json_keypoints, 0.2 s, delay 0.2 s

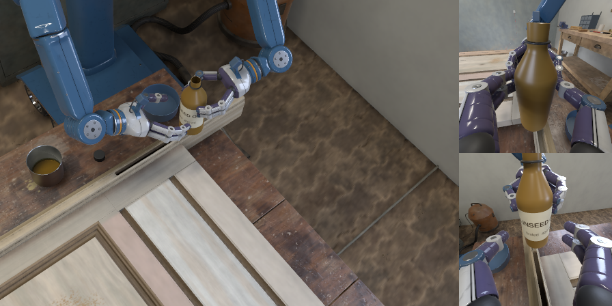R 603 -207 202, 18 92 -35, 98 -17 5, 88, tips 0 -53 145, 12 53 147, -12 52 146. L 613 -147 225, -16 -97 -18, -98 17 -6, 55, tips 0 36 145, 12 -36 146, -12 -35 146. Camera 1160 -731 1315, -30 43 -85, 65 75 15
{"right": {"points": [581.5, -317.5, 243.8, 549.3, -198.0, 199.1, 655.8, -216.4, 204.1], "thumb": [0.0, -52.7, 145.3], "index": [11.5, 53.0, 146.8], "middle": [-11.5, 52.2, 146.3]}, "left": {"points": [631.9, -30.7, 247.0, 576.0, -140.7, 223.0, 649.6, -153.6, 227.4], "thumb": [0.0, 36.3, 144.8], "index": [11.5, -35.9, 146.2], "middle": [-11.5, -35.3, 146.3]}}

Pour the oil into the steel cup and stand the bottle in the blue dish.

{"right": {"points": [589.5, -269.8, 225.6, 562.0, -150.9, 181.2, 659.7, -168.2, 185.6], "thumb": [0.0, -49.0, 145.3], "index": [11.5, 48.1, 146.8], "middle": [-11.5, 45.9, 146.3]}, "left": {"points": [632.2, -30.5, 247.2, 583.3, -141.7, 223.7, 642.7, -152.2, 227.3], "thumb": [0.0, -1.6, 130.2], "index": [11.5, -4.2, 137.5], "middle": [-11.5, -3.7, 137.4]}}
